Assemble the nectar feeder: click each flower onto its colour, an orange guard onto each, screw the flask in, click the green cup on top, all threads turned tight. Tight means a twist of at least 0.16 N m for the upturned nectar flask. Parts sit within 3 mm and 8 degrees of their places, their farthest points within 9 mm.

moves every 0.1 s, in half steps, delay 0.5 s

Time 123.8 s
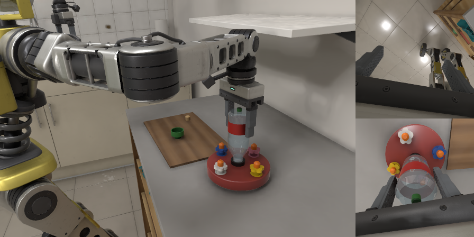C524 R534584405500600500437500577067e488528349 L370540561500600500574500432110e310489522

hold
R500500500500500500460
R500500500498502499460
R501500498498502499460
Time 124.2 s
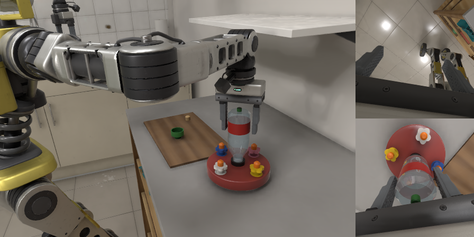C524 R534584405500600500407500538067e488528349 L370540561500600500574500432110e310489522

R503500499500500500490
R501500498500502500490
R501500498500522500490
R501500498500546500500
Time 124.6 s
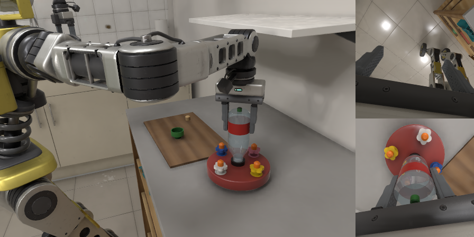C524 R534584405500600500407500537054e488528349 L370540561500600500574500432110e310489522

R503500499500572500500
R503500499500592500500
R503500499500600500500
R504500498500602500500
R504500498500604500500
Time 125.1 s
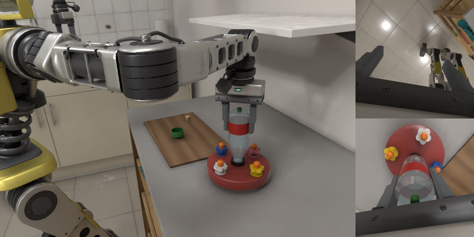C524 R534584405500600501412500547053e488528349 L370540561500600500574500432110e310489522

R504500498500604500500
R504500498500604500500
R504500498500604500500
R502500497500604500500
